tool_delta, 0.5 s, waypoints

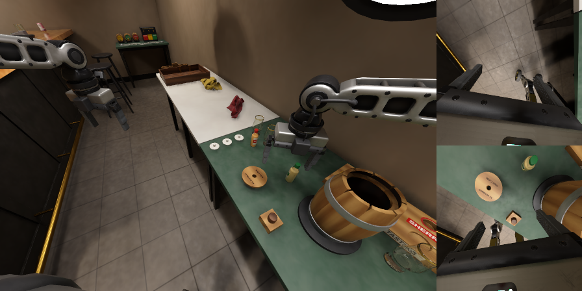R 201 334 279, 0 100 -1, 97 0 -23, 110. L -376 295 414, 0 100 0, 99 0 -16, 110. Base. Camera 547, 0 69 72, 100 0 0

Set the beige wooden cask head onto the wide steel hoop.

R562433638500501498500 L500500500 B500500500
